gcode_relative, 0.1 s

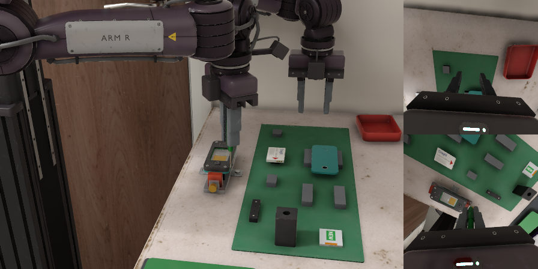R 331 -41 108, -1 0 -100, 56 -83 -1, 13. L 470 215 65, 0 0 -100, 100 1 0, 42. Base. Camera 464 -847 496, -20 88 -42, 98 21 -4

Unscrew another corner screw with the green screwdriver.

T1 G91 G1 X7.1 Y-9.2 Z-0.6 A-0.4 B0.0 C-11.7 S0.3
